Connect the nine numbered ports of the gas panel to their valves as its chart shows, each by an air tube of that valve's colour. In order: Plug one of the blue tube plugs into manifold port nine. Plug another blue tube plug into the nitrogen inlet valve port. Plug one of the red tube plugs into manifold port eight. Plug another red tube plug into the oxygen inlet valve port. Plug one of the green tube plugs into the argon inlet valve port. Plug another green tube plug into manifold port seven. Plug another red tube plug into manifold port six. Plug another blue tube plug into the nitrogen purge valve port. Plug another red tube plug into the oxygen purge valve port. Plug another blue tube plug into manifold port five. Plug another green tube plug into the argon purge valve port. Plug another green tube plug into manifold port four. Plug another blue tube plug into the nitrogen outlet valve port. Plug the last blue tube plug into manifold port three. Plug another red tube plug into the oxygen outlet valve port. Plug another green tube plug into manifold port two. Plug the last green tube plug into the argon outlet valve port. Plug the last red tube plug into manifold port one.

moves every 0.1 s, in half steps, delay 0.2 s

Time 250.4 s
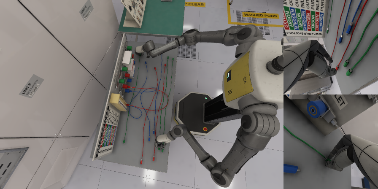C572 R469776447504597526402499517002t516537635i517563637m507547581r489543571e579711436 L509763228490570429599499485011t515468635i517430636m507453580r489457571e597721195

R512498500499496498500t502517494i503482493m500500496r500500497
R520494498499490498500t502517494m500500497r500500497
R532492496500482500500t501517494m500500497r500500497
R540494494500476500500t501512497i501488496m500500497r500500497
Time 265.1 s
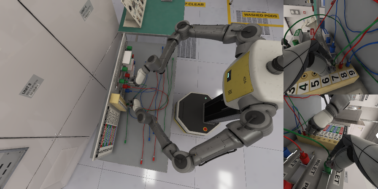C572 R454708342414550513485500401000t517539634i517561636m507549568r489547560e555685428 L449749310422562513483500401000t517461634i520438636m507451567r489453560e535688217

R495502507 L494498501t507467485i504533483
R493502508 L492498502t508465483i505535481
R490502510 L488500502t508465483
R487504510 L485502502t508465483
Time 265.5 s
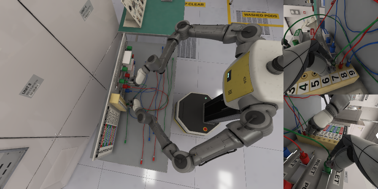C572 R454708342414550513485500401000t517539634i517561636m507549568r489547560e555685428 L449749310422562513483500401000t517461634i519438636m507451567r489453560e535688217

R485508511 L484506500
R483508510 L484506500
R481506511 L481504499
R484498512 L484496500
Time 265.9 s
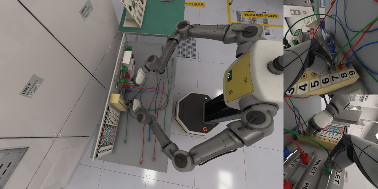C572 R454708342414550513485500401000t517539634i517561636m507549568r489547560e555685428 L449749311422562513483500401000t517460634i517438636m507451567r489453560e535688218

R485492511t504533484i507465481 L484490500t504466484i507536481
R485494511t504533484 L484492500t504466483
Rt504533484 Lt504466483
R485506511t504533485 L486504499t504466484
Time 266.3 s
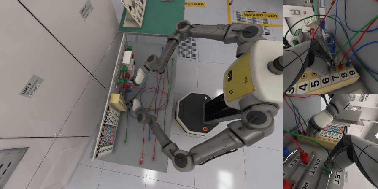C572 R454708342414550513485500401000t517539634i517561636m507549568r489547560e554684428 L448749311423562513483500401000t517460634i517438636m507451567r489453560e534688218

R485512511t504533485 L486510499t504466484
Rt504533485 Lt504466484
Rt504533485 Lt504466484
R485498511t504533485 L484496500t504466484
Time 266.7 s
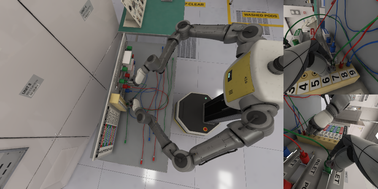C572 R454708342414550513485500401000t517539634i518561636m507549568r489547560e554685428 L448749311423562513483500401000t517460634i518438636m507451567r489453560e534688218

R485492511502502499500t504533485 L485492502t504466484
Rt504533485 L485492502t504466484
Rt504533485 L486496499t504466484
R487502510t504533485 L486500499t504466484
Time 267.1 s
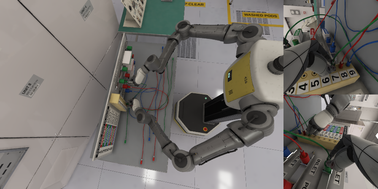C572 R454708343414550513485500401000t517539634i518561636m507549568r489547560e554684428 L448749311423562513483500401000t517460634i518438636m507451567r489453560e534688218

R487506510t504533485 L486502499t504466484
Rt504533485 Lt504466484
Rt504533485 Lt504466484
Rt504533484 Lt504466484
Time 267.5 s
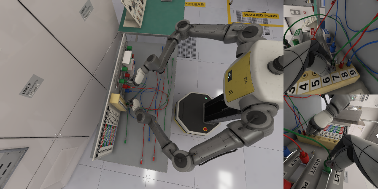C572 R454708343415550513485500401000t517539634i518561636m507549568r489547560e554683428 L448749311423562513483500401000t517460634i518438636m507451567r489453560e534687218

Rt504533484 Lt504466484
Rt504533485 L486504499t504466484
R485508511t504533485 L484508500t504466484
R484512512t504533485 L484512500t504466484
Rt504533485 L484510500t504466484
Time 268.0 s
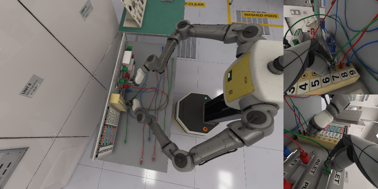C572 R454708343415550513485500401000t517539634i518561636m507549568r489547560e554684428 L448749311423562513483500401000t517460634i518438636m507451567r489453560e534687218

R482506512t504533485 L482506501t504466484
R482500512t504533485 L481500499t504466484
R482494512t504533485e494484501 L481494499t504466484
R481494511t504533485e494484501 L482492501t504466484
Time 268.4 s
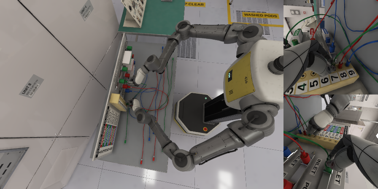C572 R454709343414550513485500401000t517539634i518561636m507549568r489547560e554684428 L448750311422562513483500401000t517460634i518438636m507451567r489453560e535689218

Rt504533485 L482496501t504466484
R482508512t504533485 L486508499t504466484
R482514512t504533485 L488512500t504466484
R482514512t504533485 L488510500t504466484
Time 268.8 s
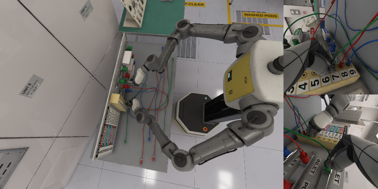C572 R453708343415550513485500401000t517539634i518561636m507549568r489547560e553682428 L447749311423562513483500401000t517460634i518438636m507451567r489453560e534687218

R482508512t504533485 Lt504466484
R482500512t504533485 L488504500t504466484
R482494512t504533485 L488498500t504465484
R482494512t504533485 L488496500t504466484
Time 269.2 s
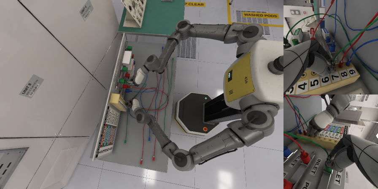C572 R453709343414550513485500401000t517539634i518561636m507549568r489547560e554683428 L447749311422561513483500401000t517460634i518438636m507451567r489453560e534688219

Rt504533485 Lt504466484
R488502511t504533485 L488500500t504465484
R488504511t504533485 L488502500t504465484
Rt504533485 L488504500t504465484
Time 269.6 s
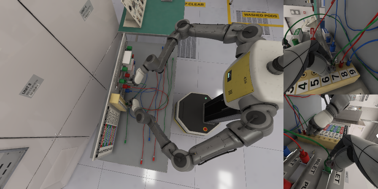C572 R453708343415550513485500401000t517539634i518561636m507549568r489547560e553682428 L447749311423562513483500401000t517460634i518438636m507451567r489453560e534687218

R488504511t504533485 Lt504465483
Rt504533485 Lt504465483
Rt504533485 Lt504465483
Rt504533485 Lt504465483
Rt504533485 Lt504465483
R485504511t504533485 L486502499t504465483
Rt504533485 Lt504465483
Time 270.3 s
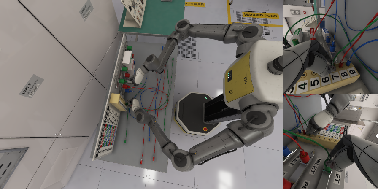C572 R453708343414550513485500401000t517539634i518561636m507549568r489547560e553683428 L447749311422562513483500401000t517460634i518438636m507451567r489453560e534688218

Rt504533485 L488504500t504465483
R491502509t504533485 L493502499t504466484
R499502507t504533485 L500502500t504465483
R504502507t504533485 L504502500t504465483
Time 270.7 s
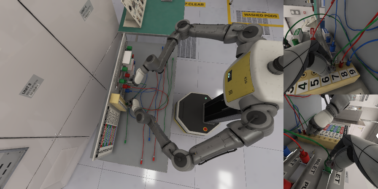C572 R453708343414550513485500401000t517539634i518561636m507549568r489547560e553683428 L447749311422562513483500401000t517460634i518438636m507451567r489453560e534688219

R506500506t504533484 L506502499t504465483
R506500506t504533484 L506502499t504465483
Rt504533485 Lt504465483
Rt504533485 L504500500t504465483
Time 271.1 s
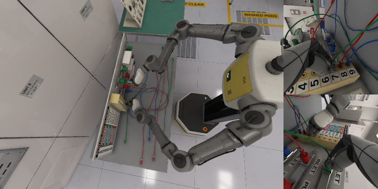C572 R453708343414550513485500401000t517539634i518561636m507549568r489547560e554683428 L447749311422562513483500401000t517460634i518438636m507451567r489453560e535688217

Rt504533485 Lt504465483
R504498503500500500500t504533484 L504496503t504465483
Rt504533484 Lt504465483
Rt504534484 Lt504465483
Rt504534484 Lt504465483
R504496503t504534484 Lt504465483
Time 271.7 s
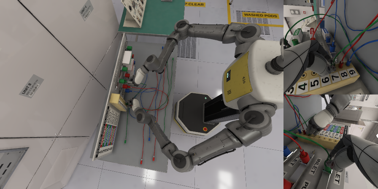C572 R453708343414550513485500401000t517539634i518561636m507549568r489547560e554683428 L448749311422562513483499401000t517460634i518438636m507451567r489453560e535688217

Rt504534484 Lt504465483
Rt504534484 Lt504465483
R504498503t504534484 Lt504465483
Rt504532485i506466482 Lt504467484i506534482
Rt501516495i502483494 L503498501t501483494i502517493
R505500504t500499500i500499500 L504500500t500501500i500501500
R505502504500502500500i501500500 Li501500500
R503502505i501500500 Li501500500
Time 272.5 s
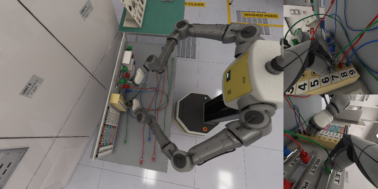C572 R453708343414550513485500401000t517538634i517561636m507549568r489547560e554683428 L448749311422562513483500401000t517461634i517438636m507451567r489453560e535688217

Rt500499500i500499499 Lt500500499i500500499
Rt500498500i500500499 Lt500501499i500499499
Rt499495500i499503499m500500501r500499501 Lt499505500i499496499m500500501r500501501
Rt499494500i499506498m500499505r500498505 L503498501t499507500i499493499m500501505r500502505
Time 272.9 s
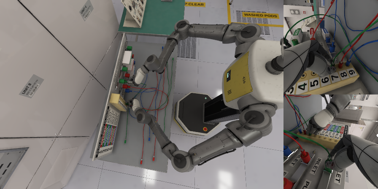C572 R453709343415550514484500401004t516537634i517565637m507549568r489547560e554683429 L448750311422562513483499401004t516463634i517435636m507451567r489453560e535688217

Rt500496500i499506498m500499504r500499506 Lt499505501i499495500r500501506
Rt500499500i500503500m500499507r500499506 Lt500502500i500498500m500501508r500501506
Ri500500501m500500505r500499505 Li500501500m500500505r500501505
Rm499501504r500499504 Lm500499504r500501504
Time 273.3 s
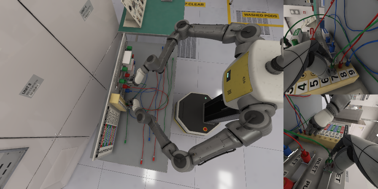C572 R453709343415550514484501401012t515531634i517571634m507548572r489545566e554683429 L448750311422562513483499401012t515469634i517429635m507453572r489455566e535689217

R514488497m499500502r500499503 L512488498m500500502r500501503
R533474493m500500502 L531474494m499500502
R550464507498506501500m500500502 L548468475502492499500m499500502
R561466528497518499500m500500502 L558470452502482499500m500500502
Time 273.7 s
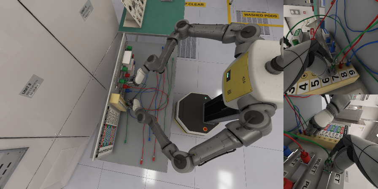C572 R455708343415550514484501401011t515532634i517570636m507547577r489543571e554683429 L449748310422562513484499401012t515469634i517430635m507453577r489456571e535688216

R559476545496528497500m500500502 L552480434502474499500m500500502
R548490558495534496500 L541490422501468497500
R538498564495538496500m500500501 L534498417501464497500
R534500566495538496500 L532500418502464499500
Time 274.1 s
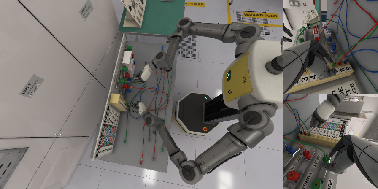C572 R466702349418551524471498404011t515532634i517570636m507547579r489543571e559684434 L460743299422562502498501400011t515469634i517430635m507453580r489457571e545690205

R534500566495538496500 L532500418502464499500
R534500566495538496500 L532500418500464500500
R533506567495538496500 L532500418499462498500
R529512568495538496500e518514511 L531502416501462497500
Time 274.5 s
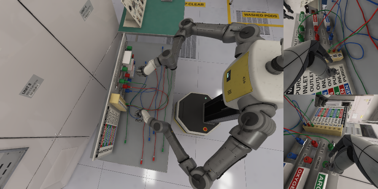C572 R474702364429555543446496416011t515532634i517570636m507547580r489543571e564689438 L466743280425564483523502403012t515469634i517430635m507453580r489457571e558695196

R525522569496538497500e517516509 L532504418502464499500
R520530569495538496500 L533506420500464500500e542504477
R516540569495538496500 L534508417499462498500e539502480
R509550569495538496500 L535508419501462497500e539504483
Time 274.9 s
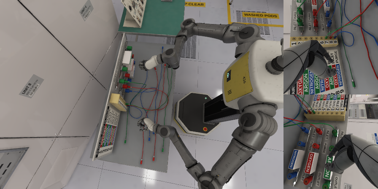C572 R480706378443559557426495433011t515532634i517570636m507547580r489543571e568692441 L473744262433565466548503412012t515469634i517430635m507453580r489457571e569698189

R503566567497536495500 L535512419501464497500
R498576565497534495500 L535516419499464498500
R491580562496532497500 L536520420499462498500
R489584561496532497500 L537520422501462497500
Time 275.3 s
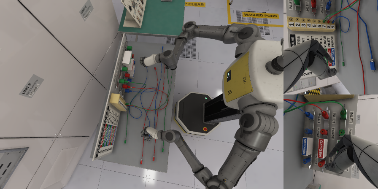C572 R482716391460563567413495452011t515532634i517570636m507547580r489543571e572698441 L480746246444567452567503425012t515469634i517430635m507453580r489457571e578697184

R489586561496532497500 L536522420501464497500
R489584561496530497500e505526481 L536522420499464498500e527502492
R488584560496530497500e502524478 L537524419499462498500
R489582561496530497500e500524475 L536522420501462497500
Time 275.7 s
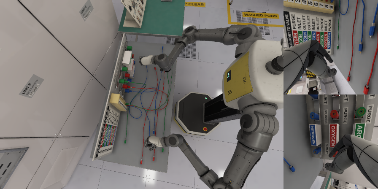C572 R480733404478566572404496474011t515532634i517570636m507547580r489543571e576706438 L487750229459568440584502445012t515469634i517430635m507453580r489457571e587699181

R491582553496530497500e496526468 L530528431501466497500
R492578543496528497500e491524464 L524534448499468498500
R494568526496522497500e488520463 L516538468499474498500
R495552512497518499500 L507538487499480498500
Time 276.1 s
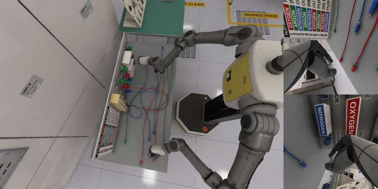C572 R478753417498568573400499499011t515532634i517570636m507547580r489543571e576711433 L496756210479570431596501471012t515469634i517430635m507453580r489457571e593699180

R499530503498512501500 L502528499499488498500
R502512499
hold
R503498501
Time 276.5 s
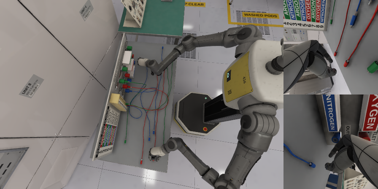C572 R477763420507569572401500511011t515532634i517570636m507547580r489543571e574715426 L497764207489570429599499484012t515469634i517430635m507453580r489457571e593705183

hold
L501498502
R504498503500498500500
R511498503500492500500
R519498505500484500500
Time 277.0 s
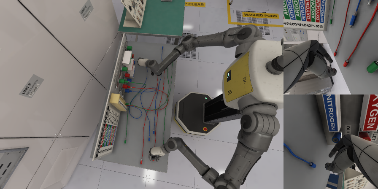C572 R478763420507569572401500510011t515532634i517570636m507547580r489543571e574715426 L497763207489570429599499484012t515469634i517430635m507453580r489457571e593706184

R529498507500476500500
R533500506500472500500
R528500505498476501500
R518500504499484498500
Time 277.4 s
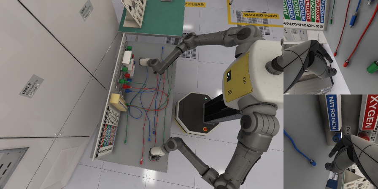C572 R480763420499569572400500499011t515532634i517570636m507547580r489543571e579715432 L497764207489570429599499484012t515469634i517430635m507453580r489457571e593706184

R510498501499492498500
hold
hold
R501502502501500502500 L503500501
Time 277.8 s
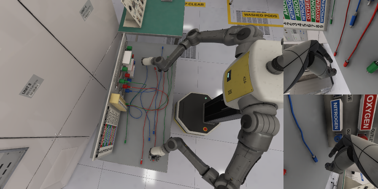C572 R484763421491569571401500487011t515532634i517570636m507547580r489543571e585714438 L497763207489570429599499484012t515469634i517430635m507453580r489457571e593706184

R501512502508500502500 L503510501492500502500
R503526501515500503500 L502524503484500504500
R502540499524500502500 L501540506475502505500
R503550496530500504500e485522460 L501550506471502505500
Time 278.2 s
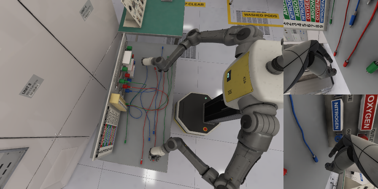C572 R484764421490568573401500486011t515532634i517570636m507547580r489543571e585715437 L497764207488568428599499484012t515469634i517430635m507453580r489457571e593707184

R503550496525500504500e486520462 L503550505475502505500
R502544499518500504500 L503544505483502503500
R503534501 L502532503
R503522501 L503522501
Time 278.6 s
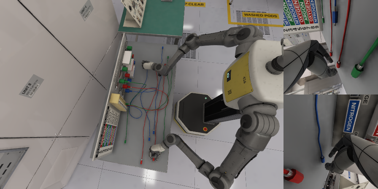C572 R484772421489555583401500487011t515532634i517570636m507547580r489543571e583719430 L497772208486555418599500483012t515469634i517430635m507453580r489457571e591715191

R503510501 L503510501
R503504501 L503504501500500500500
Ri500499500 L503504501t500499500i500501500
Lt500494499i501507499m500500499r500500499
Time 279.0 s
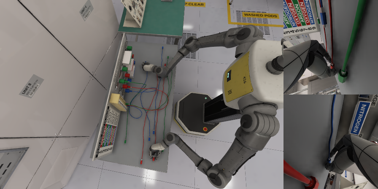C572 R484778421488550586401499487011t515532634i516570636m507547580r489543571e582721427 L497778208485550415598500482012t515469634i516430635m507453580r489457571e591718194

Ri500498500 Lt501488497i502512497m500500496r500500497
Rt501504500i501494500 Lt502480494i504520493
Lt502480493i504520492m500500497r500500497
Ri501493499 Lt501483494m500500497r500500497
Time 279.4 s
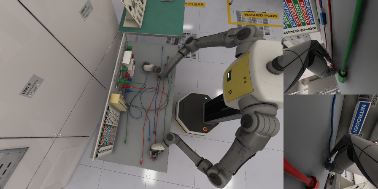C572 R484778421488549586401499487011t515531634i516570636m507547580r489543571e582721427 L497778208485550415598500482006t516465633i517433635m507453578r489457570e590718194

Rt501505500i501491499 Lt501484494m500500497r500500497
Lt501484494m500500497r500499497
Rt501505500i501492499 Lt501484494i503517494m500500497r500499497
Rt501506500i501491499 Lt501484494m500500497r500499497
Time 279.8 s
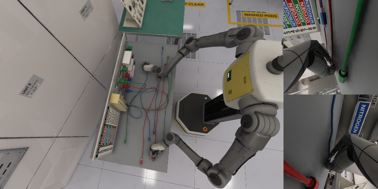C572 R484778421488549586401499486007t516534634i516567636m507547580r489543571e582721427 L497778208485550415598500482000t517461632i518437634m507453574r489457566e590718194

Rt501506500i501491499 Lt501484494m500500497r500499497
Rt500505498i501492497 Lt501483494i502518493m500500497
Rt502514495i503485494m500500498r500500498 Lt501483494m500499498r500499498
Rt502523491i504477490m500500496r500500497 Lt501483494m500499498r500499499
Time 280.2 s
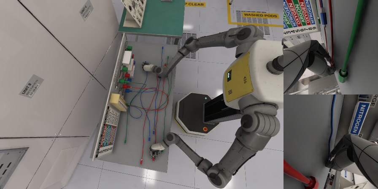C572 R484778421488549586401499486002t516536635i517562637m507547580r489543571e582721427 L497778208484550415598500482000t517461632i518437634m507453570r489455562e590718194

R504502503t503524491i505474489r500500497 L502500499t501482494
R504490500t503523491m500500497r500500497 L503480501t501482494r500499500
R505474497498498497500t502522491m500500497r500500497 L501456506500504500500t501483494e496478481
R506448485499488498500t502520493i504478491m500500497r500500497 L495434528500514500500t501486495i503515494e491468475
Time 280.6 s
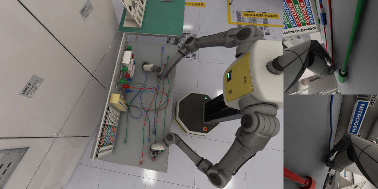C572 R483777421488549586401499487000t517539634i521562637m507547577r489543569e582721427 L497778208485550415598500482000t517461633i517437634m507452568r489454560e590718194

R512444468500478500500t501513496i503484494m500500497r500501497 L490426552500526500500t500493498i501509498e486466478
R515454462500472500500t500512497i498486495m500500497r500501497 L487432567500532500500t500495498i501506498e484470484
R512468459500470500500t501514495i494485494m500500497r500501497 L484442573500536500500t500492498i501509497e482474487
R509476458500470500500t501518494i500482493m500500497r500501497 L481448573500536500500t501489497i502511496e478474489
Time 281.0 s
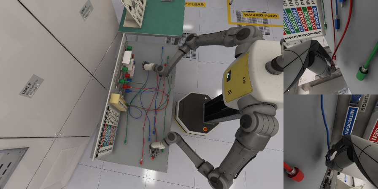C572 R484771418483550585402500481000t517539634i526560637m507547573r489543565e584718433 L495769212479550416597500475000t517461633i517437634m507452567r489453560e589712190

R509478458498470501500t502521493i503480492m500501497 L481448573500536500500t501486495i502513495
R512476459500470500500t502522491i504477490r500501499 L481446573501538502500t501484494i503515494
R512478459500470500500t501524490i503475489r500502499 L482446574503538501500t501483493i503517493
R509478458500470500500t501524491e498478522 L483448572502536499500t501482493i503518492
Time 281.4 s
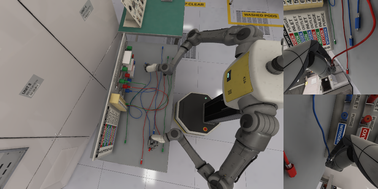C572 R485764409465550579408500460000t516538635i517561636m507548569r489545561e587714439 L491757227458550424587499451001t517461633i517437634m507452567r489453560e585707187

R506482458498470501500t501524491e497476520 L481450573500536500500t501481493i503519492
R502484458498470501500t501521492i502478490 L480456575500538500500t501481493
R501484456500470500500t501523491i503475489 L479462576502538499500t501481493
R499486457500470500500t501524491i501476489 L479468581503538501500t501481493e458478507
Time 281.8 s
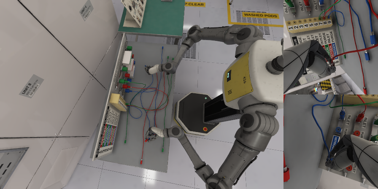C572 R487760399449549570419500441000t516538634i519561636m507548568r489547560e587710443 L486746243440550438572500430000t517461633i517438634m507452567r489453560e580701185

R494488457500470500500t501524491 L477474582501538502500t501481493
R492494457499470498500t501524491 L473482584500538500500t501481493
R488496454499468498500t501524491 L473488586502538499500t501481493
R485498453498468501500t500524491 L473494591502538499500t501481493i503518493
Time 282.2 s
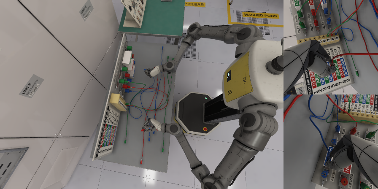C572 R485757388433549556436500423000t516538634i519561636m507548568r489547560e586707446 L480738263423550459547500412000t517461633i517438634m507452567r489453560e572697187

R483500452498470501500t500524491e479490491 L472500594502538499500t501481493
R478502453498470501500t500524491e475490489 L472504594502536499500t501481493
R475504452499468498500t500524491e475494484 L469506593502538499500t501481493i503519492
R470508455499468498500t500524491e474502478 L467506592502538499500t501481493
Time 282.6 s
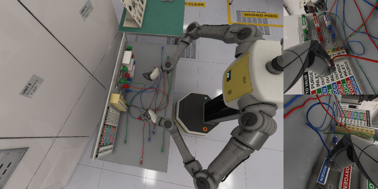C572 R482756377423549539455500411000t516538634i519561636m507548568r489547560e583705445 L474737283416550481522499402000t517461633i517437634m507452567r489453560e562696193

R460508461500470500500t499524491 L459506587502536499500t501481493
R450512476500478500500t499524491 L447510569500528500500t501481493
R442512491498484501500t499524491 L436512545500522500500t501481493
R451508502498490501500t503524491i503475489 L442512523502514499500t501481493
